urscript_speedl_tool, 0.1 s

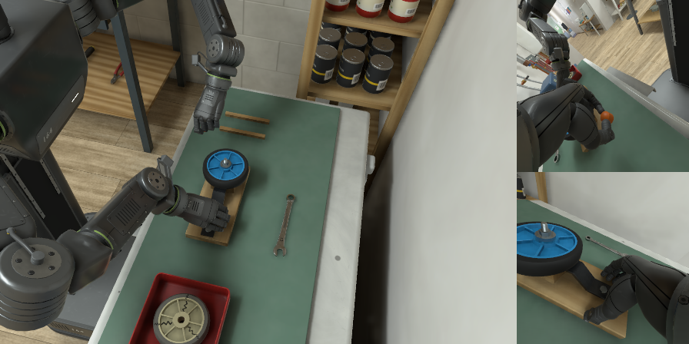R -72 839 522, 9 93 36, 97 -1 -23, 65, tips 13 1 105, 18 78 105, 4 78 105, -11 79 102, -23 80 90. L -93 786 736, 1 100 0, 38 0 92, 5, tips 15 -26 90, 15 -50 92, 5 -37 54, -8 -34 48, -18 -33 43. Base. Camera 886, 4 79 61, 100 -5 0

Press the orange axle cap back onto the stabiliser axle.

speedl(in_tool([0.000, 0.000, 0.000, 0.00, 0.00, 0.00]), a=5) # right
rq_move(50) # right
set_thumb([0.000, 0.000, 0.000]) # right
set_index([0.000, 0.000, 0.000]) # right
set_middle([0.000, 0.000, 0.000]) # right
set_ring([0.000, 0.000, 0.000]) # right
set_little([0.000, 0.000, 0.000]) # right
speedl(in_tool([-0.165, -0.131, -0.033, 0.00, 0.00, 0.00]), a=5) # left
rq_move(255) # left
set_thumb([0.000, 0.000, 0.000]) # left
set_index([0.000, 0.000, 0.000]) # left
set_middle([0.000, 0.000, 0.000]) # left
set_ring([0.000, 0.000, 0.000]) # left
set_little([0.000, 0.000, 0.000]) # left
set_base([0.000, 0.000, 0.00])
